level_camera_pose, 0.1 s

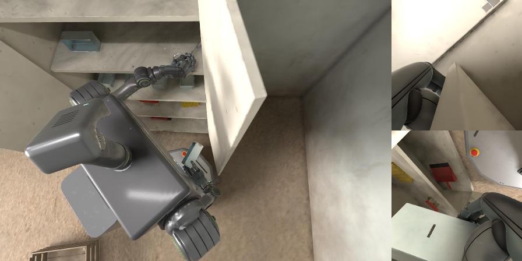R -140 1310 155, -52 -39 76, -35 91 23, 85, tips 18 5 148, 25 108 150, 5 109 149, -15 109 144, -33 107 130. L -105 860 617, 58 -3 81, -81 -12 58, 19, tips 18 -38 148, 28 -75 149, 7 -75 149, -12 -51 66, -26 -50 60. Camera 1994, -8 96 27, 100 8 0
R465827289448461576465591523085t500500500i500500500m500500500r500500500l500500500 L474715404558497581419488558019t500500500i500500500m500500500r500500500l500500500

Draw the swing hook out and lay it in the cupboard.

R465827289448461576465591523070t498533496i500480500m501490499r500493500l500500501 L474716404559501581420487558004t502469488i498518494m499515493
